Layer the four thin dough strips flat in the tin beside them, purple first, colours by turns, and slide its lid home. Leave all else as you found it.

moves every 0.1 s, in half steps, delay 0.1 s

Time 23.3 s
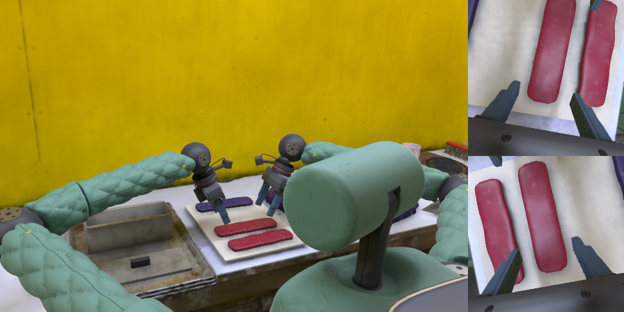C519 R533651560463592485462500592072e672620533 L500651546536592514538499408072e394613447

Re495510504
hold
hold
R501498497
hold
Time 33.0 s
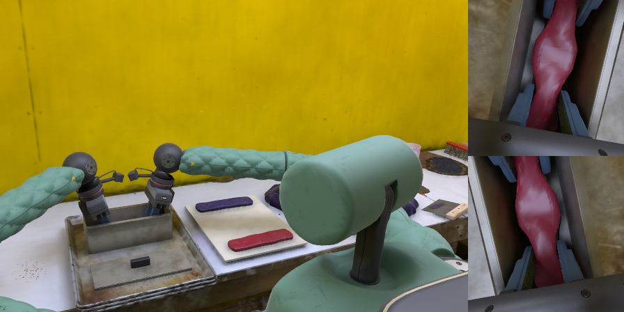C519 R444655536472595487459500591032e586612546 L420655526529595513541500409041e368617398

hold
hold
hold
R502476499 L502474499
R502450499 L502450499
R504420498 L504420498501500502500
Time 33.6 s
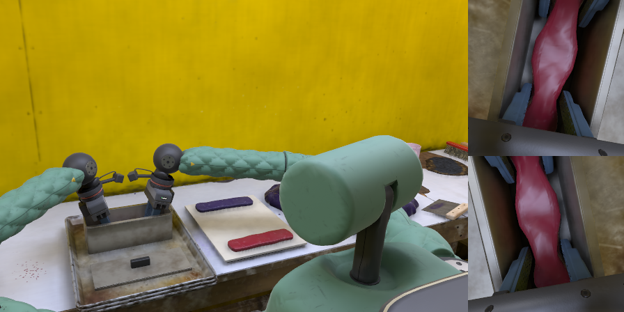C519 R444654537472595487459500591043e586612546 L419654526529595513541500409041e368617398

R509406501 L509404501
R533410512499500503500 L531410511501500497500e513470536
R559428528498500505530 L556428525502500495530e517472547
R580460547497502508500 L571458542502500495500
R585480560497502508500e574516511 L578476557504500494500
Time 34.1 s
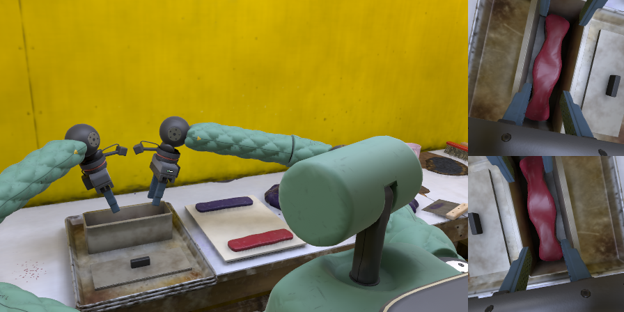C519 R450634539470595487459500591043e591604545 L425634528530594514541500409041e371609403

R580494573498500505500e564518508 L570494570504500494500
R570498581497500503500e556522505 L561498579502502495500
R566500587497502503500 L557502585500502496500
R565500588 L558500587503502497500
R566500587500502504500 L558500587503500497500
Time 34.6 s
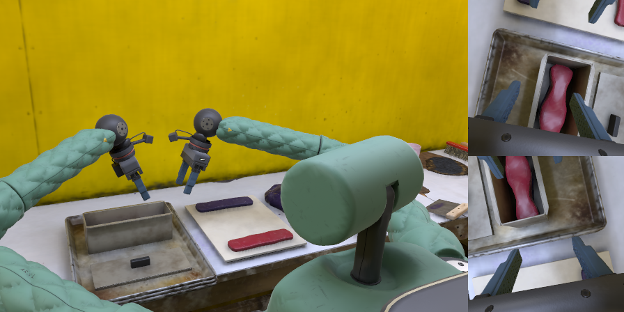C519 R469632559465592485460500592073e611607547 L442632547535593515540500408071e379607423

R566502587 L558500587503500497500
R568504586499502503500 L559502584503502497500
R567508583499502503500 L560508581
R570518575 L562518572502500499500
R578528569499500503500e538526497 L570530564501500497500
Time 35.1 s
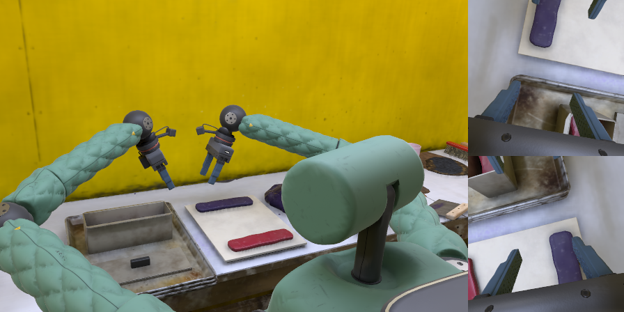C519 R486634582462591484461500592073e623611547 L457634570538591516539500408071e392608445

R581542555 L572542553
R582550546 L571550542502500499500
R580554536 L572554533
R573552530 L566554529e549528549
R555540523 L550540521
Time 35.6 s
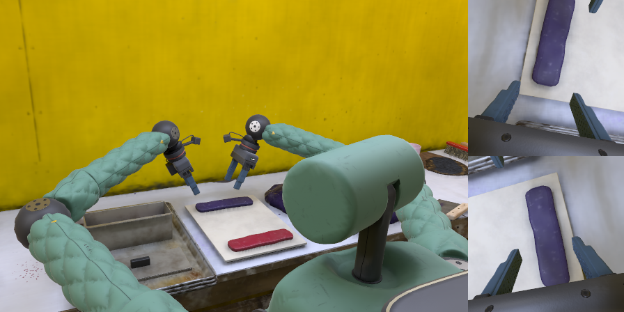C519 R508646597461591483461500592073e638618545 L476646584539591516538500408071e405613460

R538528514 L535526511
R518510506 L514510503
hold
hold
hold
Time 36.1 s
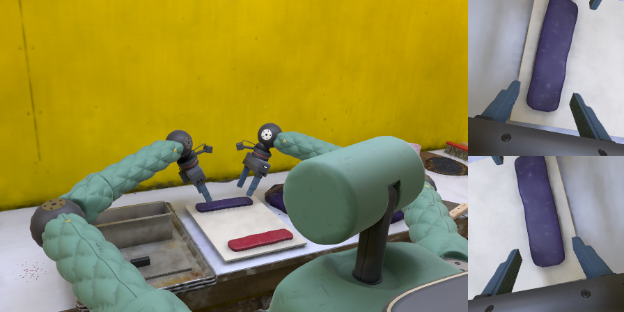C519 R517653601461591483461500592073e644622544 L484653588539591516538500408071e409615464

hold
hold
R497496497
R496494495 L497496497
hold
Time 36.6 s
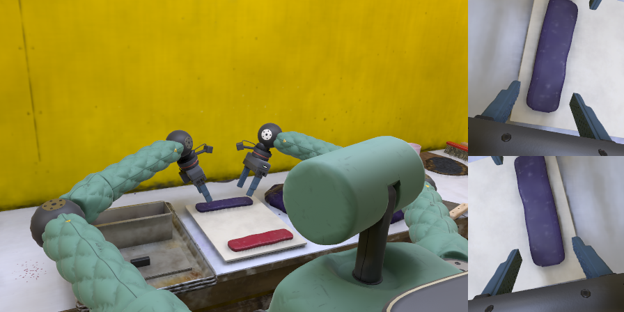C519 R517653601461591483461500592073e644622544 L484653588539591516538500408071e409615464

R498496496
hold
hold
R493514494 L507514497
R486532488 L516532498500498500500
R482542488e482520503 L520542501
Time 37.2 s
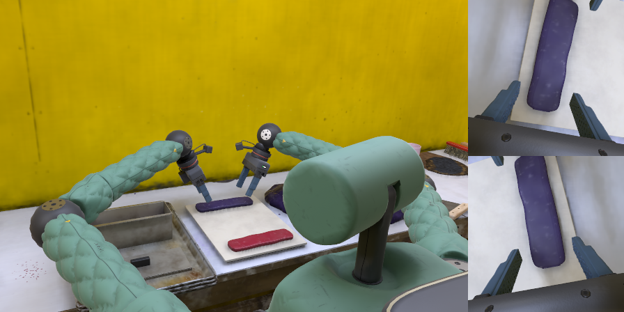C519 R516654601461591484461500592073e644623544 L484653588539591516538500408071e409616464

R485538489 L518538501
R490524491 L513526499
R494514492 L506514498
R496504495 L501504497
hold
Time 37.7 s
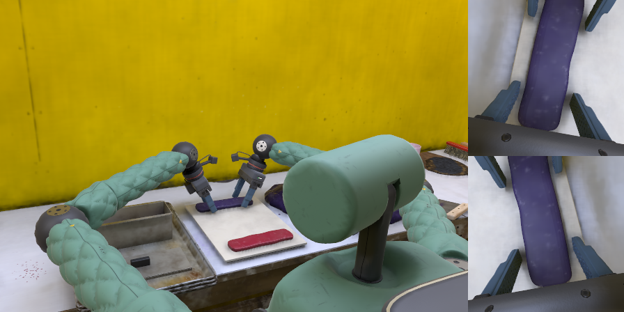C519 R513663599461591483461500592073e643625544 L488663588539591516539500408071e410620465

R499496498500498500500
R499496498500498500465 L499496498502500499466
hold
hold
hold
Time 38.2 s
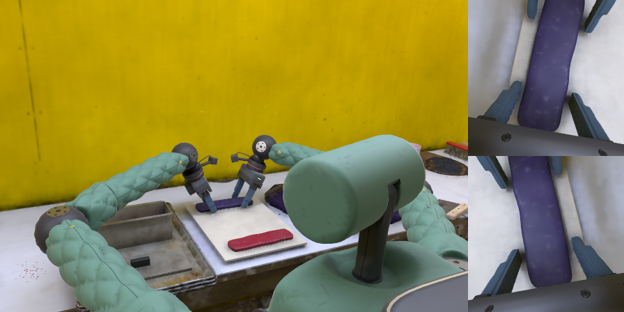C519 R512663599461591483461500592072e642626544 L488663588539591517539501408057e410620465

hold
hold
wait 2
R500498496502500499496 L499498498500500500496
hold
R499496498
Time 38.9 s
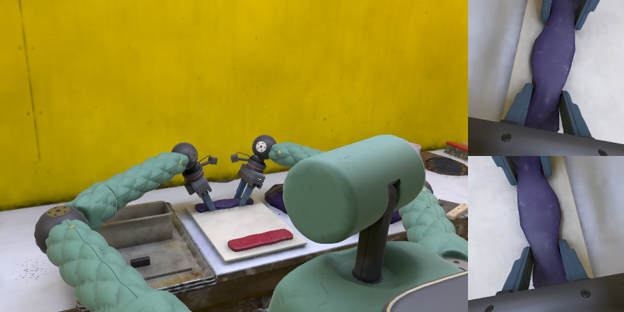C519 R512663599461591484461500592036e643626544 L488663589539591517539500408036e410620465

hold
hold
hold
R498478496 L498478496
R493458494501500502496 L495456493498498501496
R485428489 L485428489
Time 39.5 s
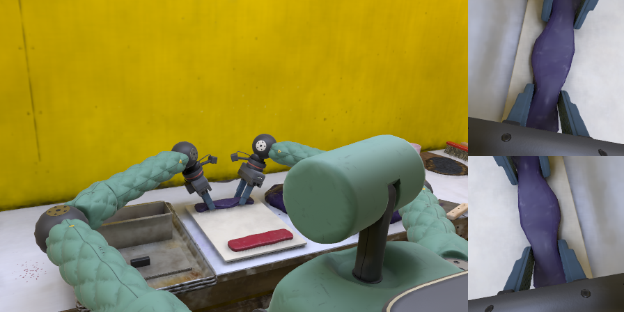C519 R512661599461591484461500592035e643625544 L488661589539591517539500408035e410620465

R476410484500500500500 L474412485500500500500
R463400479 L463400479
R454404472 L457404470
R446420458 L446420459
R459454465 L460454467
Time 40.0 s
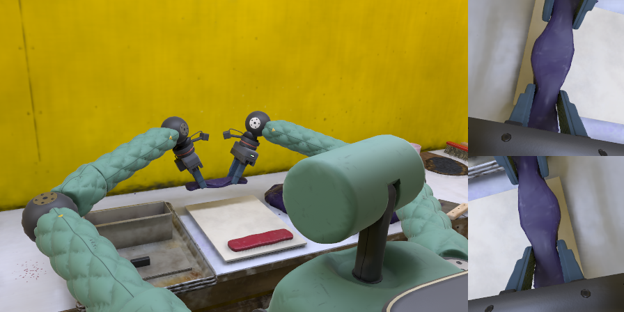C519 R504639594461591484461500592032e636616545 L479639583538591517540500408032e407610461

R482486484
hold
hold
R501496497
L498496494
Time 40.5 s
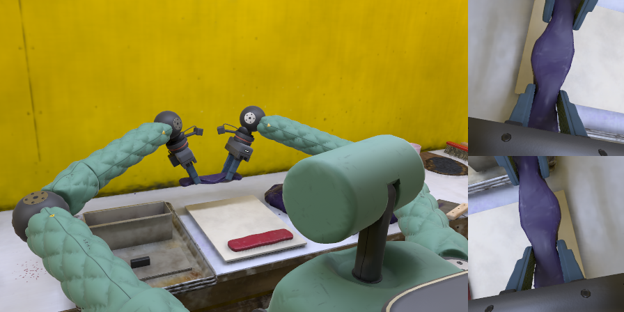C519 R500636591461591483461500592032e633614546 L476636581539591516540500408032e403608458

R494496492 L494496492
R481496480 L483496481
R466496464 L466496464
R445494445 L444494443
R430492431501500497500 L430492430500500500500
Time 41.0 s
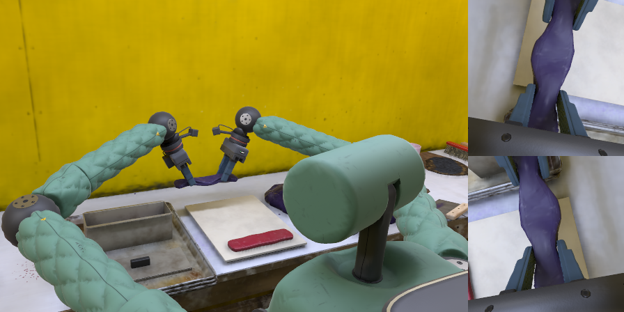C519 R495635586461591484461500592032e631614546 L471635576538591517540500408032e400608454

R421492420 L420492423
R421492420 L421494420499500503500
R422494422500498500500 L421494420e452510431
R423494424 L425492423e456508430
R422494422 L422492422e459506426
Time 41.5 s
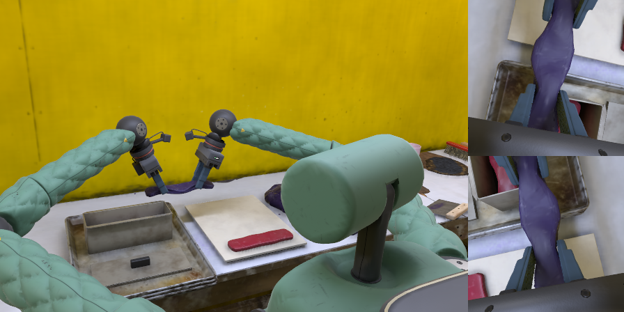C519 R475634567463591484460500592032e617612547 L450634556537591517540500408032e384610434

R421494420501500497500e418492500 L422494422498498501500e463510427
R421492420e414488497 L421492420
R423488424e420488494 L425492423
R428496426500498500500 L427494424
R433494432 L432494431499500503500
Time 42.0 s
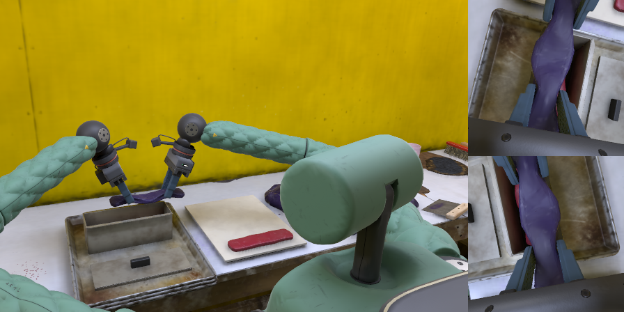C519 R453634546464592484460500592032e599608547 L429634535537592517541500409031e373611411

R450494447 L450494447
R468494465 L469496467
R489494483 L489496483
R500496496
hold
